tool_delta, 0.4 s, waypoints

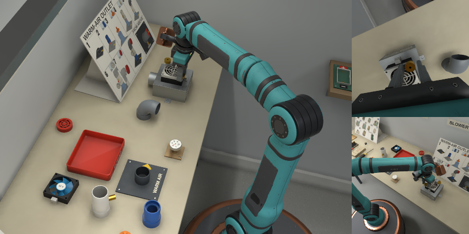R 117 1214 1416, 0 100 0, -35 -1 -94, 34. Camera 1326, 6 71 70, 100 -8 0

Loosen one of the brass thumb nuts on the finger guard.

R500501499501499613500
